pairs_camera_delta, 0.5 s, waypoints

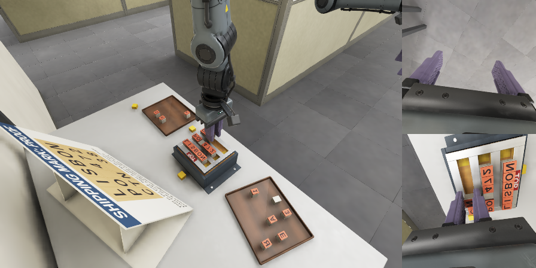R 38 0 610, 2 67 75, -77 49 -41, 19. L 671 -231 653, 2 67 74, 50 -65 57, 94. Camera 561, -2 -67 -74

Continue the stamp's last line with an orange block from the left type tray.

R: position x=-1 y=+6 z=+6 rotation rx=-0.1 ry=-0.2 rz=-0.1 grip=-10 | L: position x=+0 y=+0 z=+0
